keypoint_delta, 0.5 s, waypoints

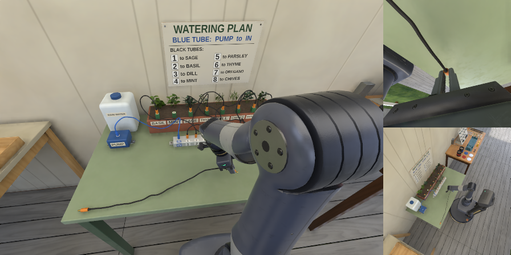R 165 537 356, 44 90 -6, 14 0 99, 11. Base. Head -6 41. Camera 609, 0 66 75, 100 0 0

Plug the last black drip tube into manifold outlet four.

R540469578386525529397525503 B500500500
